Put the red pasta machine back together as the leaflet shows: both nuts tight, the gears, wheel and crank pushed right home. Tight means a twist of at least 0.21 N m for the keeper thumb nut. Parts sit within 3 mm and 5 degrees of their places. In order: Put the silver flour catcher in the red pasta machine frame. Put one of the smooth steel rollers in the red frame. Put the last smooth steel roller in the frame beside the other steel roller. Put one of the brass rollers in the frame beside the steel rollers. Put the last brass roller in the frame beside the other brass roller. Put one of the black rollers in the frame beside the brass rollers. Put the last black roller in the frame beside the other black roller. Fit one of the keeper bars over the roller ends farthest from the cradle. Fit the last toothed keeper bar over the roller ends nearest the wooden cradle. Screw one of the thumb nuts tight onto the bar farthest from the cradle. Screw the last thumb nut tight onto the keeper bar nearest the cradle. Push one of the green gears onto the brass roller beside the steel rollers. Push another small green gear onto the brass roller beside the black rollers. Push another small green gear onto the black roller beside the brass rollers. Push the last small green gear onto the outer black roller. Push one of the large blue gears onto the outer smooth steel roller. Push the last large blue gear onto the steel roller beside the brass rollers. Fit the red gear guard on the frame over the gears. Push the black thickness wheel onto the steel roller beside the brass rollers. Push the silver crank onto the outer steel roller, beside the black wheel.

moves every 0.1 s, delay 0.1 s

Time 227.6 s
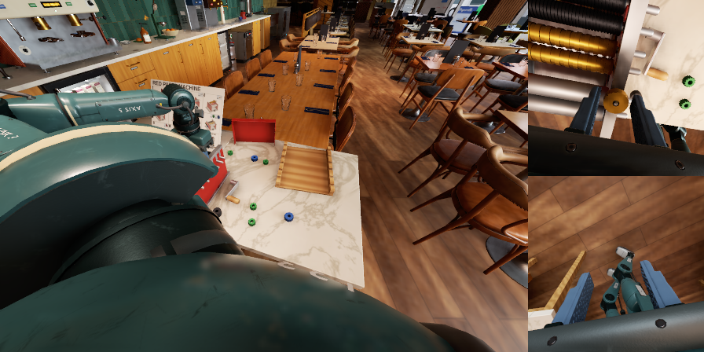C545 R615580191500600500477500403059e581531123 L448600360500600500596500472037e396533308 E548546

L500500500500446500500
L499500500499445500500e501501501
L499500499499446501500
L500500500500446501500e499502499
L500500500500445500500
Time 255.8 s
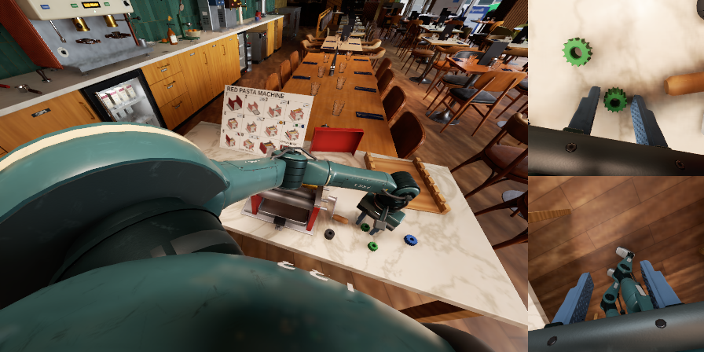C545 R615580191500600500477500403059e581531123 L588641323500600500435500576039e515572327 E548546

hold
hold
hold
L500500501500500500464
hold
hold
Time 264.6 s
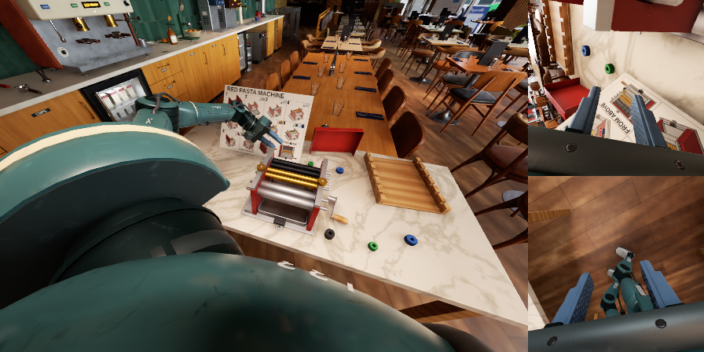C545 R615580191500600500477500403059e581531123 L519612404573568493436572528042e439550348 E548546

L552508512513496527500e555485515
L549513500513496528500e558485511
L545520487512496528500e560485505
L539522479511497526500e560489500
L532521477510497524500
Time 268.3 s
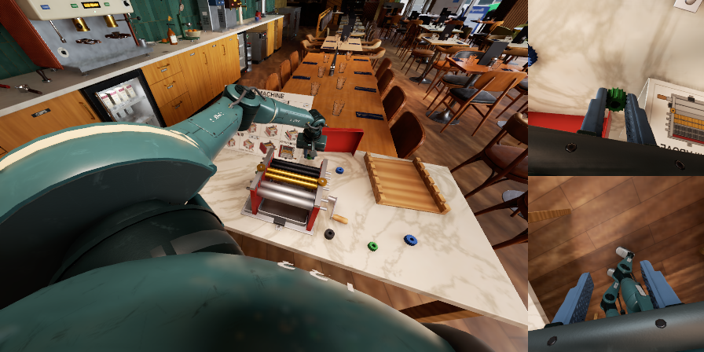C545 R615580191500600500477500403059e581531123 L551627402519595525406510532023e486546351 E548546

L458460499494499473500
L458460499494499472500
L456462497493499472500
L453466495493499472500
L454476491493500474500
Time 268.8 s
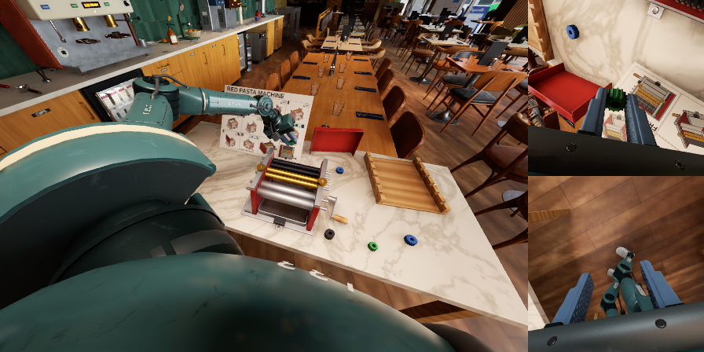C545 R615580191500600500477500403059e581531123 L531608401558580516419553527023e441541350 E548546

L456487489493501477500
L458492488493501479500
L458493488493501480500
L458495487493501480500
L460502481492503477500
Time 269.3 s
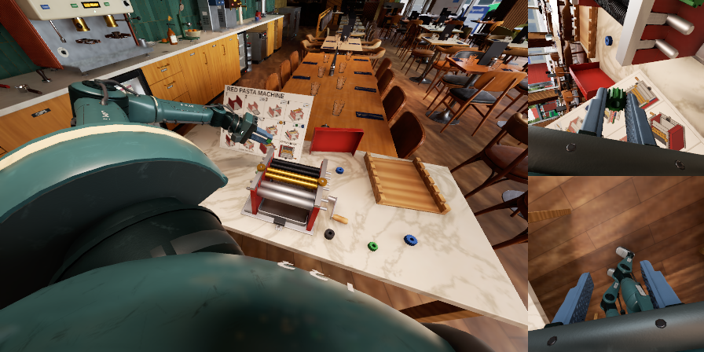C545 R615580191500600500477500403059e581531123 L505600394587549506451586516023e419540337 E548546

L463511474490504474500
L473521472490504473500
L487530471492504476500
L501528476494504483500
L510517483496502491500
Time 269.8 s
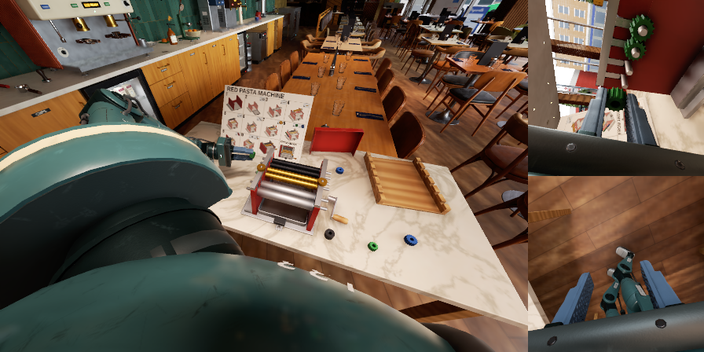C545 R615580191500600500477500403059e581531123 L491608381599510496490599502023e421544338 E548546

L510506491
L505501496
hold
hold
L501500500
L501500499
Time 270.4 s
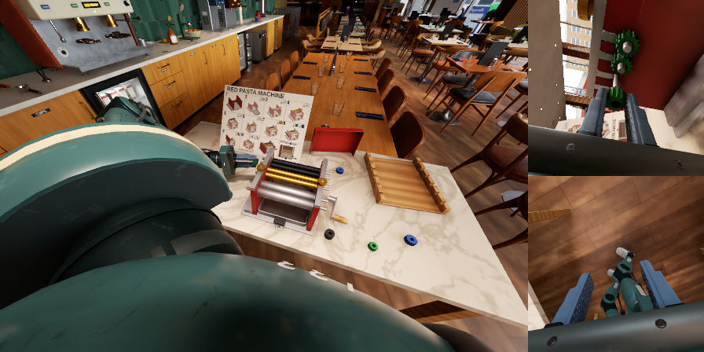C545 R615580191500600500477500403059e581531123 L494613376600502494498600498023e425549340 E548546

L502500499500500499500
L504500498
L505500498
L505500498
L506500498
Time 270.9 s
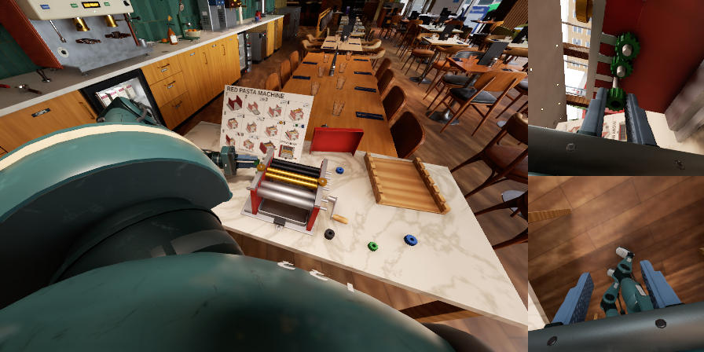C545 R615580191500600500477500403059e581531123 L495613375600501494499600498023e425549341 E548546

L506500498
L505500498
L505500497
L505500497
L505500497
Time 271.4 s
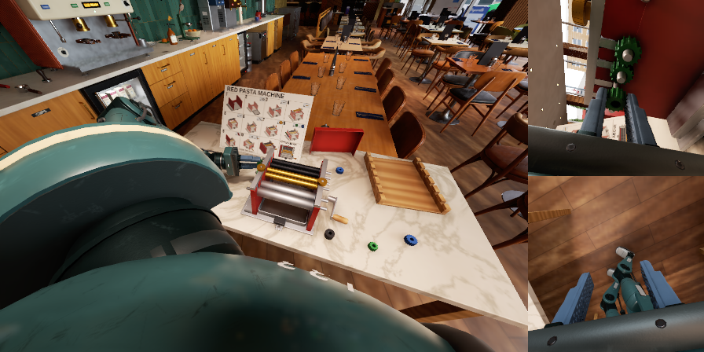C545 R615580191500600500477500403059e581531123 L498612374600501494499600498023e425549341 E548546

L505500497
L505501497
L506501497
L506501497
L506501497
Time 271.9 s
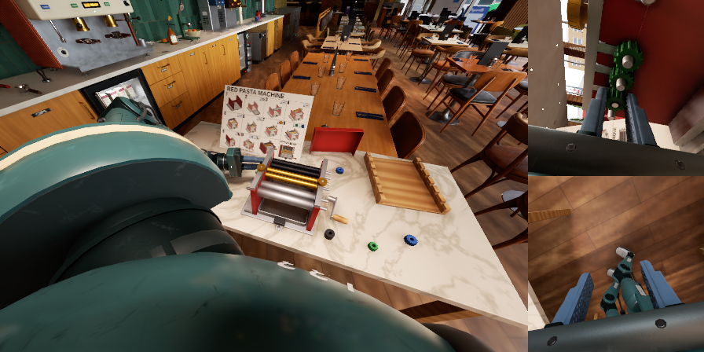C545 R615580191500600500477500403059e581531123 L501612373600501494499600498023e425549341 E548546

L505501497
hold
hold
L501500500500500500500
hold
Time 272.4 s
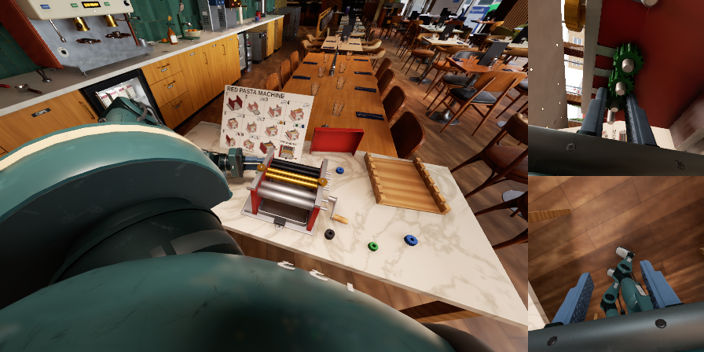C545 R615580191500600500477500403059e581531123 L502612373600501494499600498023e426549341 E548546

hold
hold
hold
L500500500
hold
hold
hold
L500500500500500500511
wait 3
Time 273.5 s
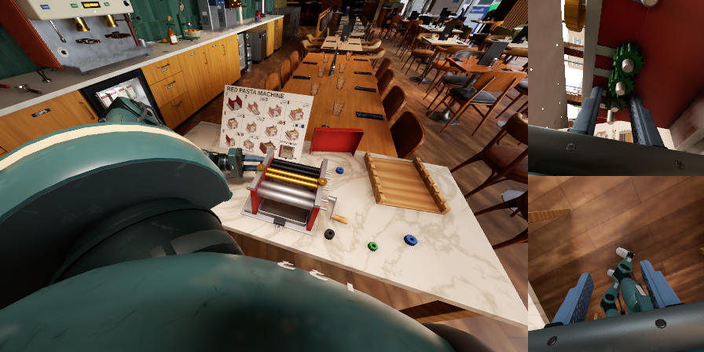C545 R615580191500600500477500403059e581531123 L502612373600501494499600498034e425549341 E548546

L498500500
L490500501500501501500
L480499503
L474496505501501503500
L477489504504501508503
L493474502509503517500
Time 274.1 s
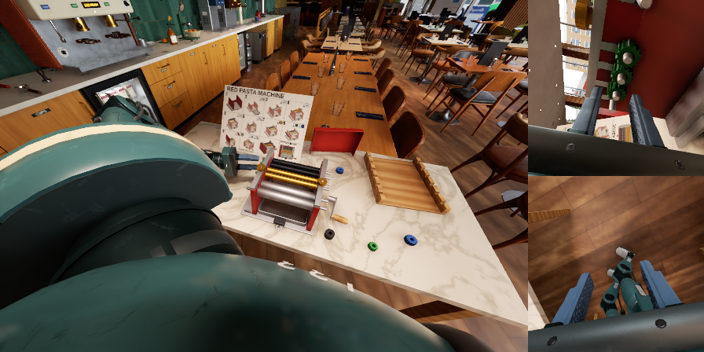C545 R615580191500600500477500403059e581531123 L496612374600502493498600498034e423548340 E548546

L509463498513505525500
L517463497515505527500
L520466497515505526500
L524473495514506525500
L528482492512507524503
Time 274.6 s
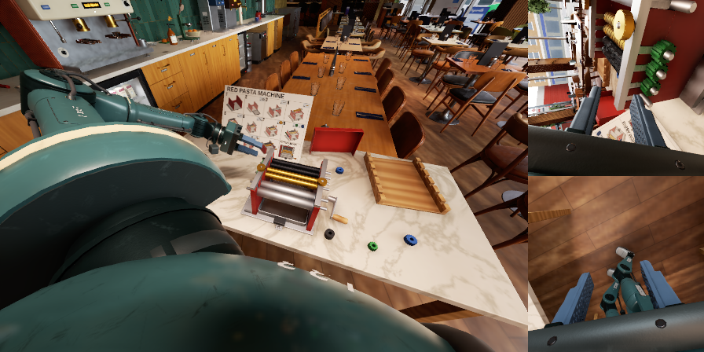C545 R615580191500600500477500403059e581531124 L499595374589545491458588524037e410532328 E548546

L532487490510507522500
L537493487509507521500
L542498485509508521500
L545502483508509522500
L547504481508509523500
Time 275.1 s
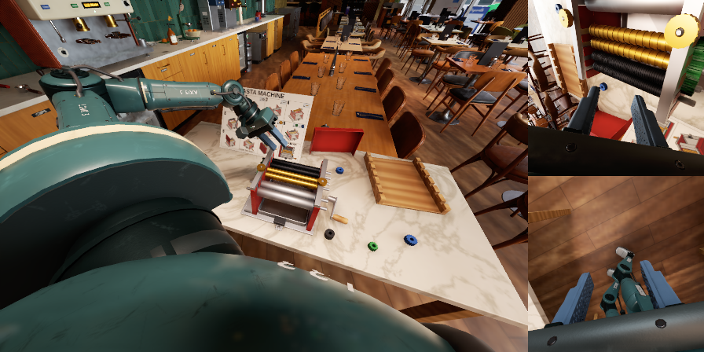C545 R615580191500600500477500403059e581531123 L517588367563578493434558548040e418536336 E548546

L548505478508510523500e573538533
L548505476507511523500
L547507473506511522503
L545510470505511521500
L543513467504510518500
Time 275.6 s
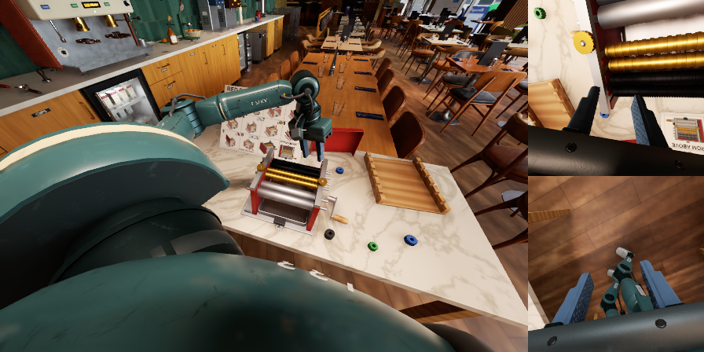C545 R615580191500600500477500403059e581531123 L543591356525597497428521566043e456554352 E548546

L541517465503508514500
L538522464502505510500
L535526463501503507500
L532530461
L530532460501501501500
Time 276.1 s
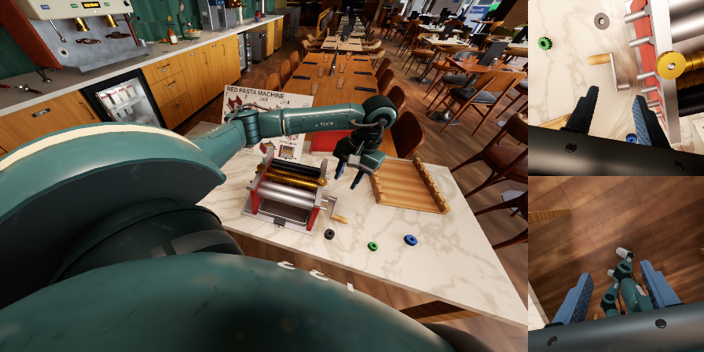C545 R615580191500600500477500403059e581531123 L564601337501600500434500575043e491558347 E548546

L530533461
L530533461
L528532462
L526529464
L522524470
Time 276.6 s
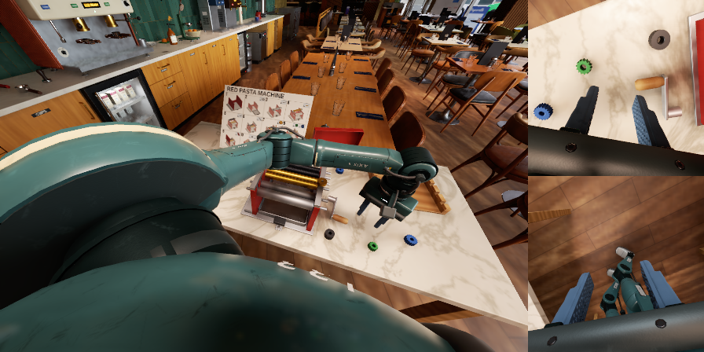C545 R615580191500600500477500403059e581531123 L579617318499600500435499576043e509566335 E548546

L516517479
L509510488
hold
L501501500
hold
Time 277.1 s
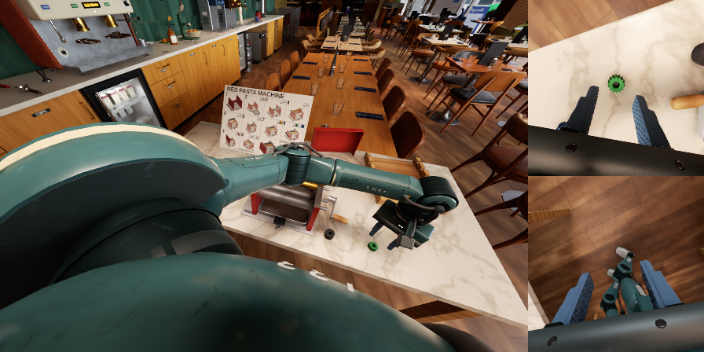C545 R615580191500600500477500403059e581531123 L588627306500600500435500576043e516569327 E548546

hold
L500509500
L500519501500500500496
L499524501
L500523501500500500496
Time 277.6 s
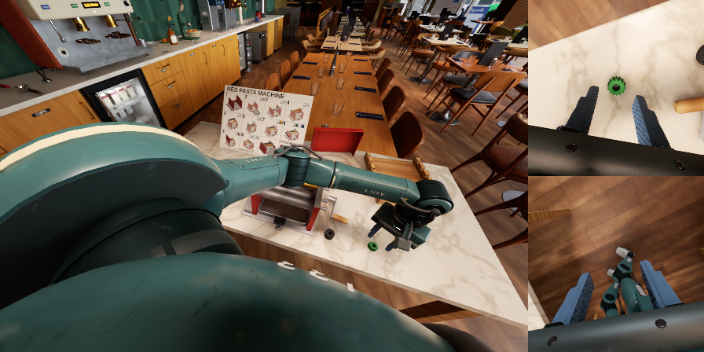C545 R615580191500600500477500403059e581531123 L588631306500600500435500576041e516571326 E548546

L500521501
L500518501
L500511500
hold
hold
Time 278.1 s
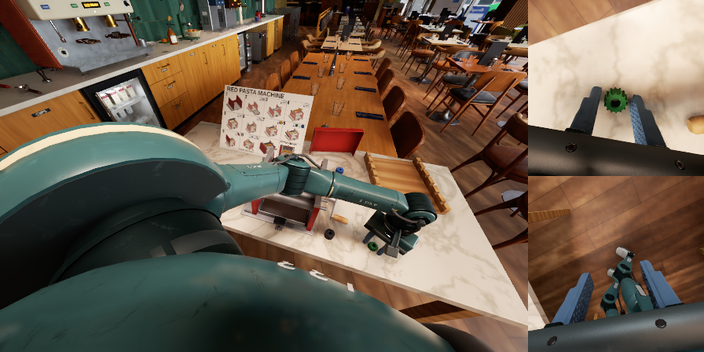C545 R615580191500600500477500403059e581531123 L588641306499600500435500576037e516574324 E548546

hold
L500500501500500500463
hold
hold
hold
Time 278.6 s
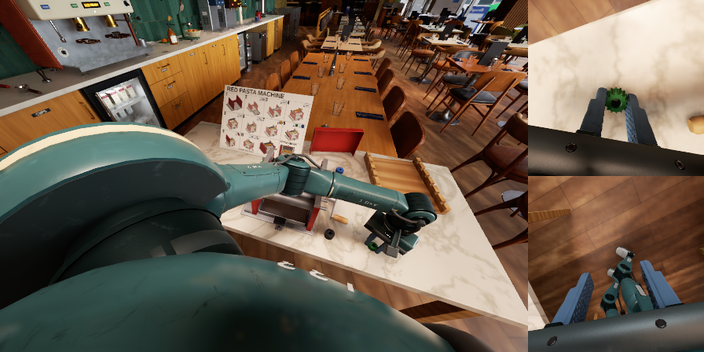C545 R615580191500600500477500403059e581531123 L588641307500600500435500576024e516574324 E548546

hold
hold
L500494500
L500484499
L500477499
L500477500
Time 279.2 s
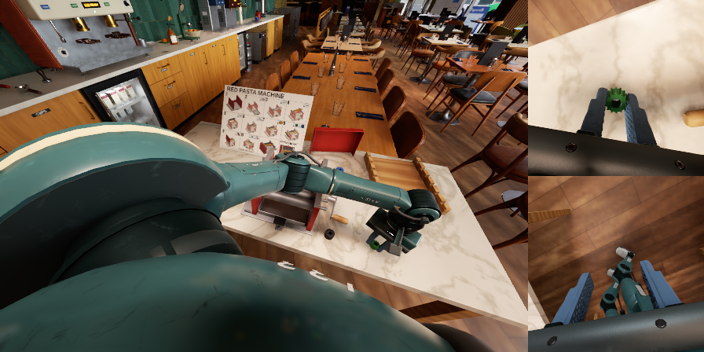C545 R615580191500600500477500403059e581531123 L588636306500600500435500576023e516573325 E548546

L500483501
hold
hold
L500500499
hold
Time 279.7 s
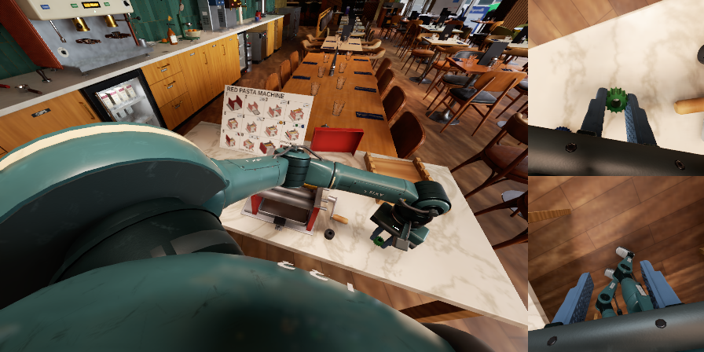C545 R615580191500600500477500403059e581531123 L588631307500600500435500576023e516571327 E548546

B504500500
B516502498
B532503496
B545504495
B551505495
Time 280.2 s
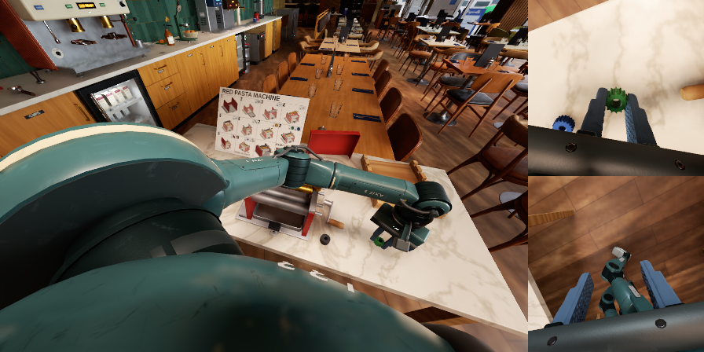C545 R615580191501600500477500403059e582531124 L588630307500600500435500576023e517571327 E548546

B549505495
B540504496
B525502497
B509501499
hold
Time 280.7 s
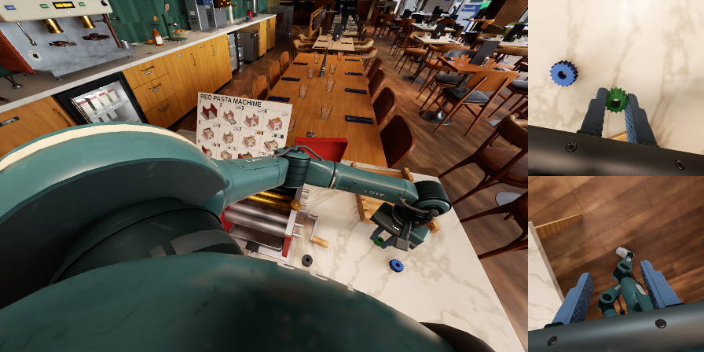C545 R614580190500600500477500403059e580531122 L588631306499600500435500576023e515570325 E548546

hold
hold
hold
hold
hold
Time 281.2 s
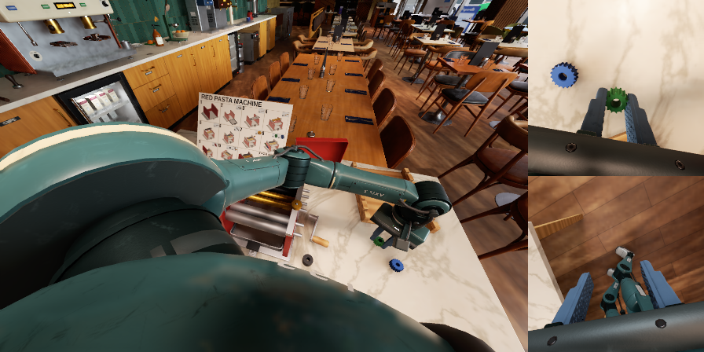C545 R615580191500600500477500403059e581531123 L588631306500600500435500576023e516571326 E548546

L493495508
L484490518
L475484528
L468480535
L464477540
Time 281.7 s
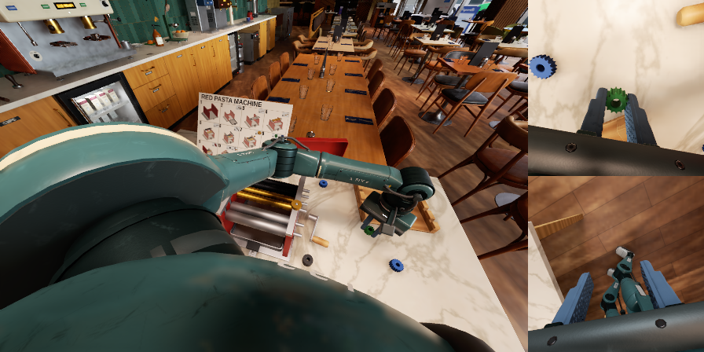C545 R615580191500600500477500403059e581531123 L580626315500600500435500576023e510569333 E548546

L462476541
L461476541
L461476542499500500500
L461476542
L461477541499499499500
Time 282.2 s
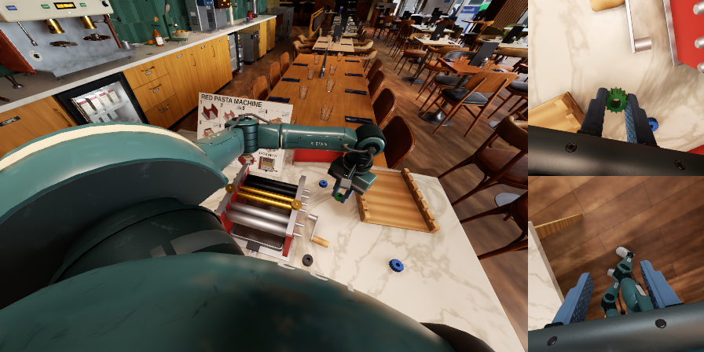C545 R615580191500600500477500403059e581531123 L559613338500600500435500576023e487563347 E548546

L459481538497498495500
L456485536495496490500
L453490532493494485500
L452493529492493481500
L451496526490491478500
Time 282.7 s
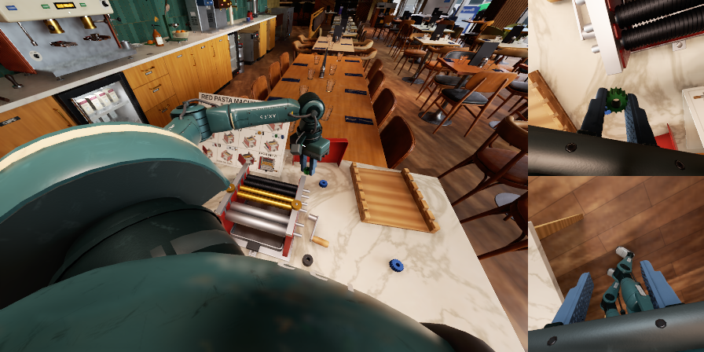C545 R615580191500600500477500403059e581531123 L536604357518598492432518571023e456556351 E548546

L451497524488491476500
L452497524488491476500
L453495524488491476500
L455495523487492477500
L455495522487493478500
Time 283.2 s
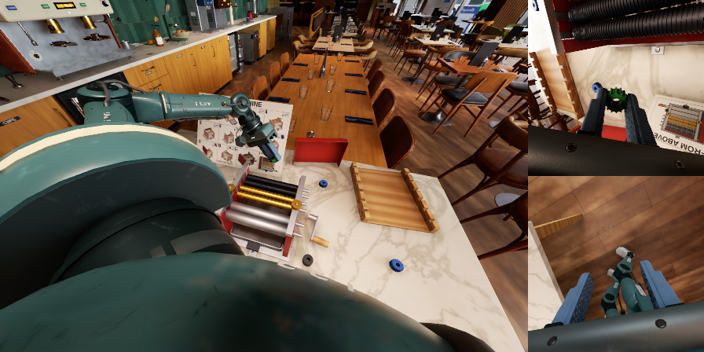C545 R615580191500600500477500403059e581531123 L512603368555581479437556554023e421541339 E548546

L455498516486494477500
L452502508484494475500
L452508497482495473500
L454515484482496473500
L460520474483497475500
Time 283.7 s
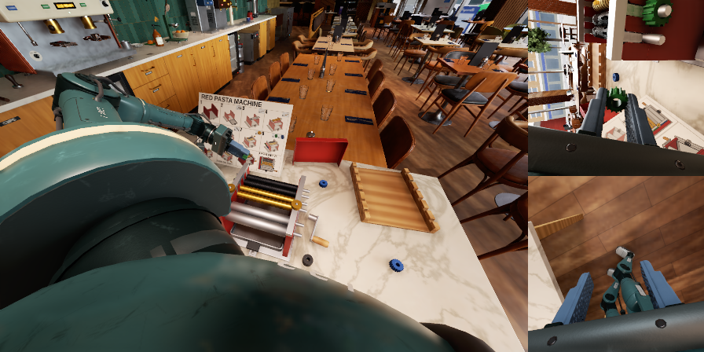C545 R615580191500600500477500403059e581531123 L484604373588537469469593521023e416536335 E548546

L466521470484497477500
L477517473487499482500
L494510481493500490500
L506504489497500496500
hold
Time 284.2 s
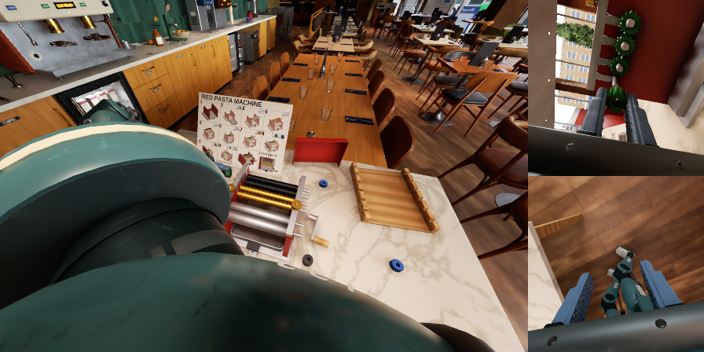C545 R615580191500600500477500403059e581531123 L472612361595502469498600499023e419549337 E548546

hold
hold
hold
L502499500499501499500
L503499500
L504499500
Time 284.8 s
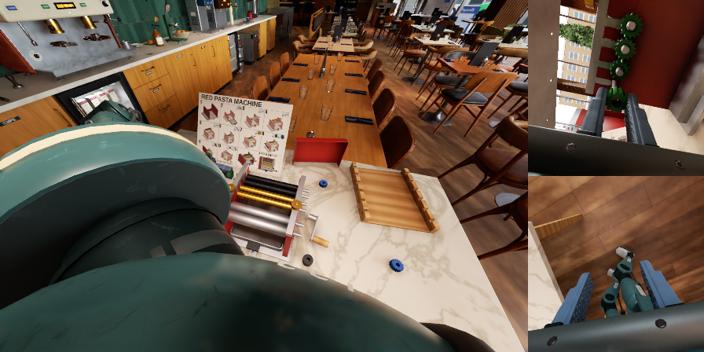C545 R615580191500600500477500403059e581531123 L473612360595500468499600498023e420549337 E548546

L505500499
L506500499
L506500498
L505500498
L505500498
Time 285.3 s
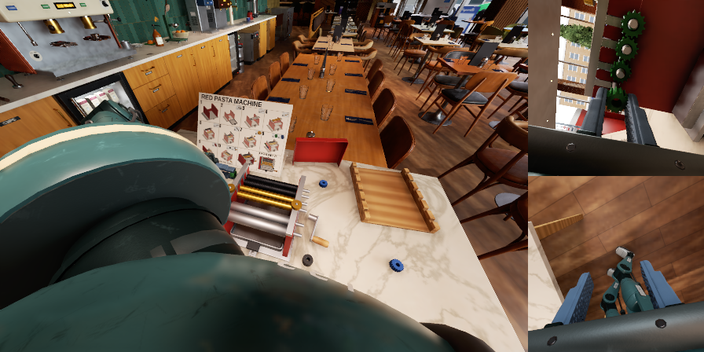C545 R615580191500600500477500403059e581531123 L475612360595500468499600497023e420549337 E548546

L505500499
L506500499
L506500500
L506500500
L506501499
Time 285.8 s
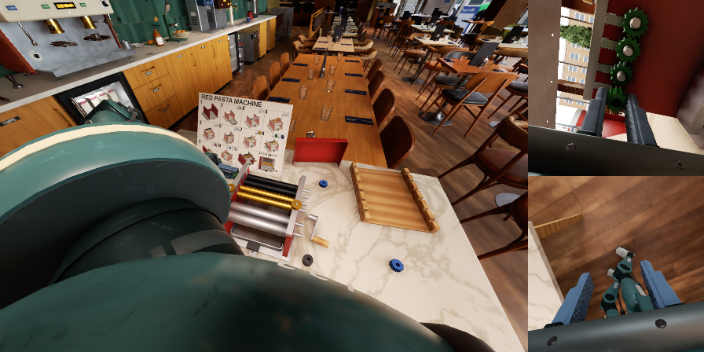C545 R615580191500600500477500403059e581531123 L478612359595500468499600497023e420549337 E548546

L506501499
L506501499
L506500499
L506500499
L506501499
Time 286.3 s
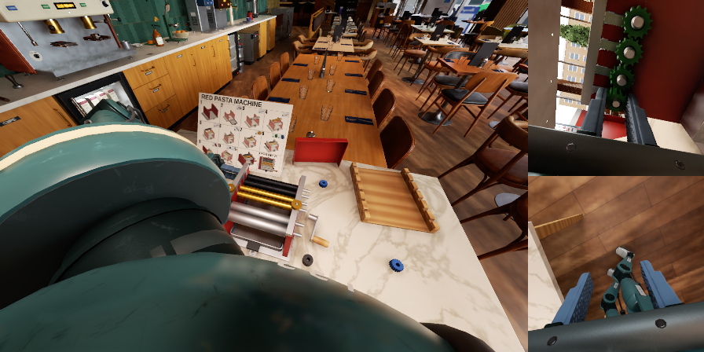C545 R615580191500600500477500403059e581531124 L481612358595500468499600497023e420549337 E548546

L506501499
hold
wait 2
L501500500
hold
hold
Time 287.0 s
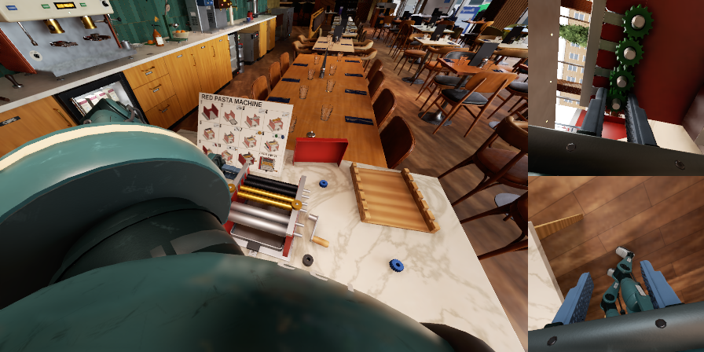C545 R615580191500600500477500403059e581531123 L482612358595500468499600498023e420549337 E548546

hold
L500500500
hold
hold
hold
L500500500500500500511
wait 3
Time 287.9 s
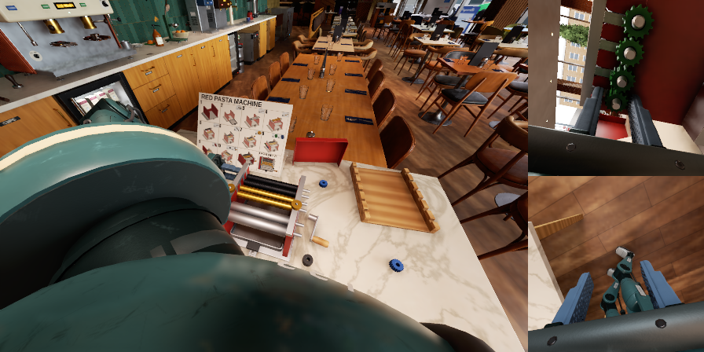C545 R615580191500600500477500403059e581531123 L482612358595500468499600498034e420549337 E548546

L499500500
L492500503
L484500506
L479498510501500502500
L479495514503500504503
L498486520508500510500
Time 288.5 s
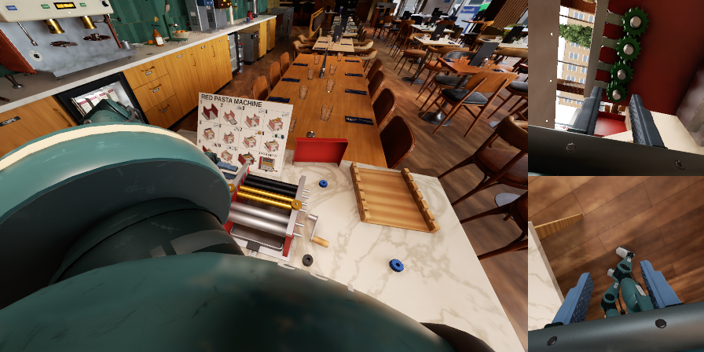C545 R615580191500600500477500403059e581531123 L476612360595501468498600498034e420549337 E548546

L522478523512501517500
L542483519514502520500
L552495512515503521504
L556502507515503521500
L556504506514503521503
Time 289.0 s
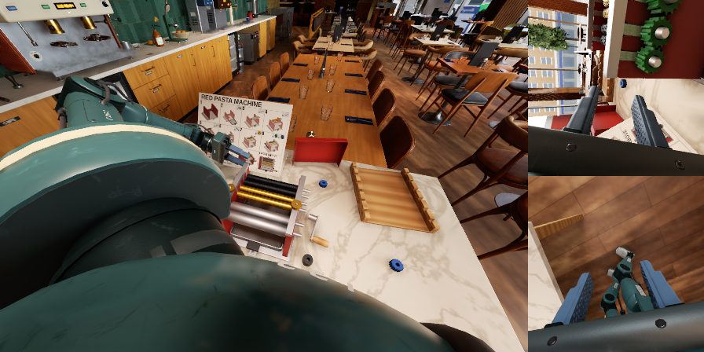C545 R615580191500600500477500403059e581531124 L490606370588536469470593520041e417537336 E548546

L556505505513504521500
L554505504513505520500
L552508504513505520500
L551511503513505521503e542527521
L551515501512506522500e555523523
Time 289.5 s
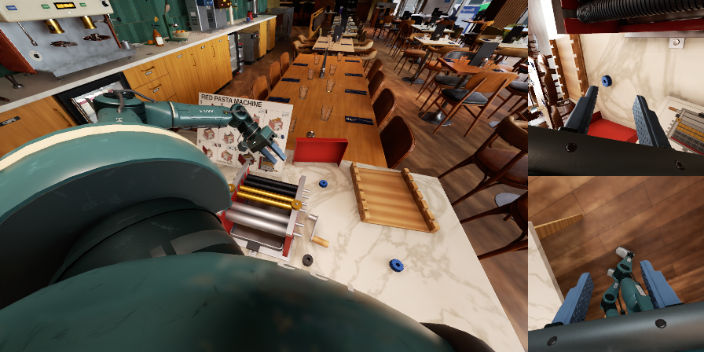C545 R615580191500600500477500403059e581531123 L519608372566572476443568546044e426548342 E548546

L551519500512507523500
L551523498512508524500
L550524497511508524500
L547524497510508523500
L544523497510507521500
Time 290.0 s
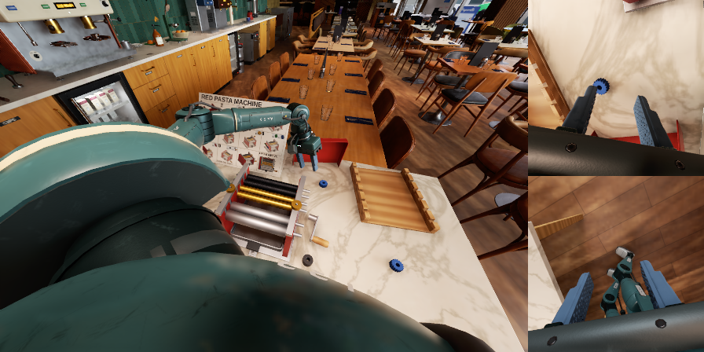C545 R615580191500600500477500403059e581531123 L545617373532594487431533564047e463558351 E548546

L535518497509506517500
L524513498506504513500
L513508500503503508500
hold
hold
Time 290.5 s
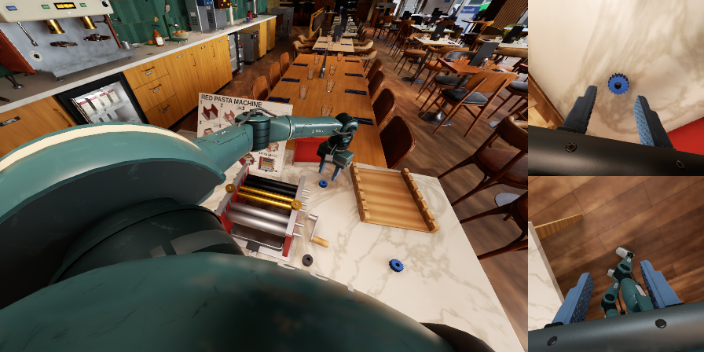C545 R615580191500600500477500403059e581531123 L564626372500600500433500574047e495559346 E548546

hold
hold
L500501499
L500501499
hold
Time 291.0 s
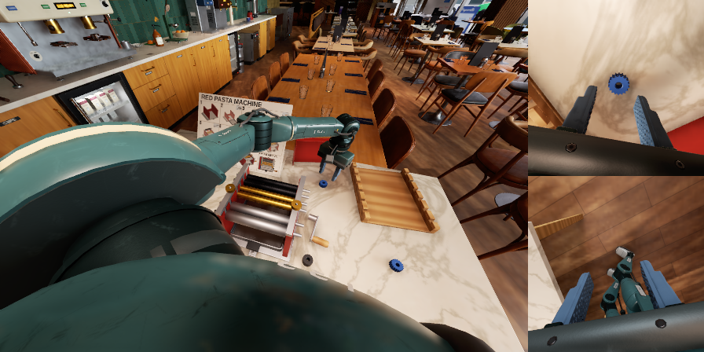C545 R615580191500600500477500403059e581531123 L564626372500600500434500575047e495559346 E548546

hold
L499511502
L499521504
L499525504
L500524503501500500497
L500522501
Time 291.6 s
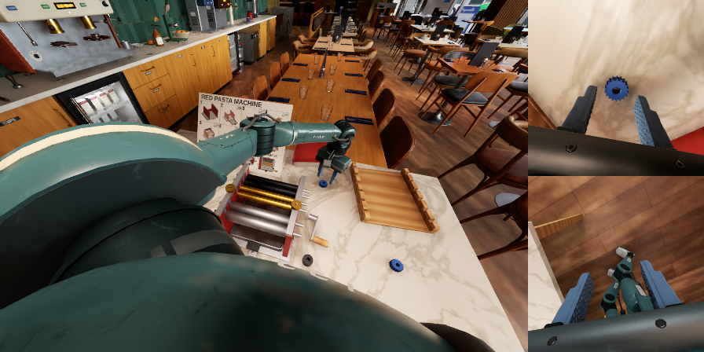C545 R615580191500600500477500403059e581531123 L564632373500600500434500575047e497562344 E548546

L500518500
L500510500
L500504500
hold
L500500500
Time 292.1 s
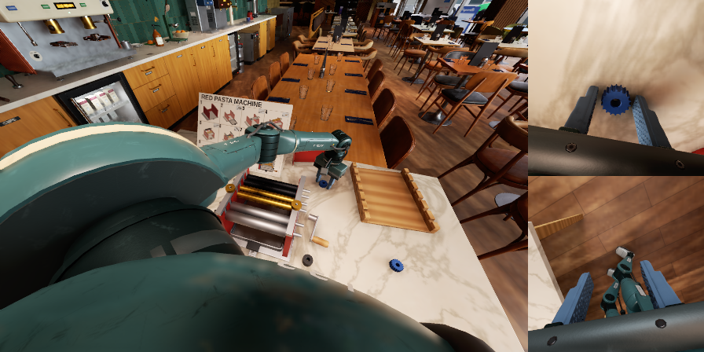C545 R615580191500600500477500403059e581531123 L564641373500600500434500575044e499565342 E548546

hold
hold
L500499501
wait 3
L500500500500500500460
L500500500500500500460
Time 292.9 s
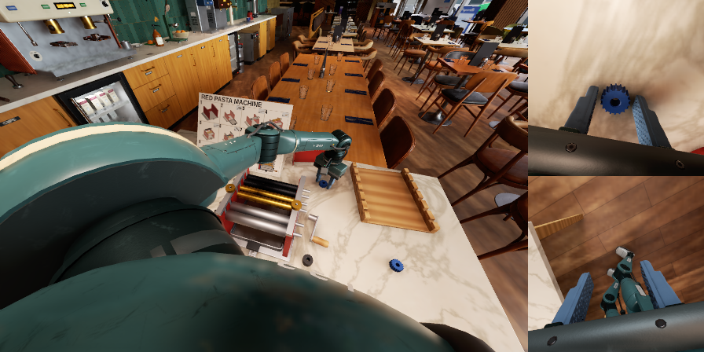C545 R615580191500600500477500403059e581531123 L564641373500600500434500575043e499565342 E548546

L500500500500500500461
hold
hold
hold
L500494500
L500484500
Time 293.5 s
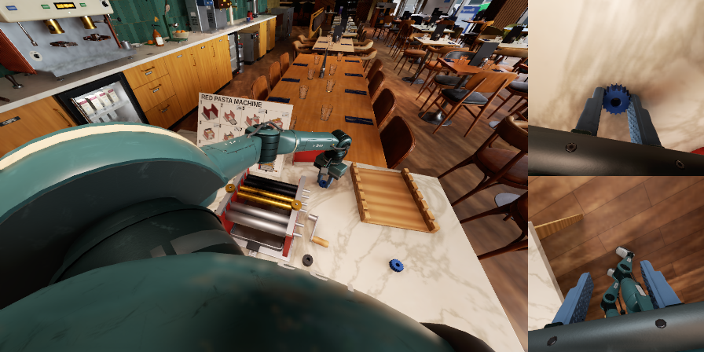C545 R615580191500600500477500403059e581531123 L564641373500600500434500575030e499565342 E548546

L497474499499499498500
L492468498497498495500
L482465497495497491500
L472463494492495486500
L465461492490493483500
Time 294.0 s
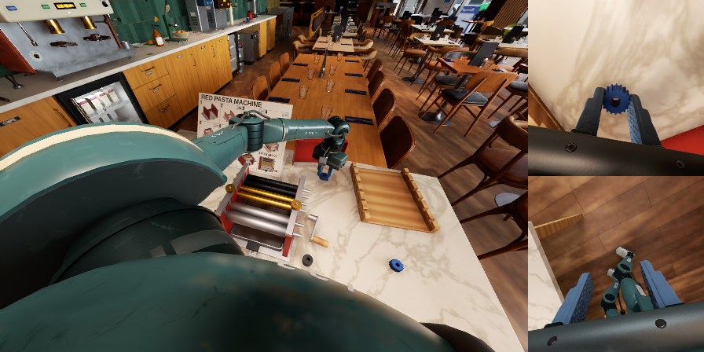C545 R615580191500600500477500403059e581531123 L562629373505600498432505573030e487560348 E548546

L462459492490493481500
L462459492490493480500
L462458492489493480500
L462458492489493480500
L460458492489493480500
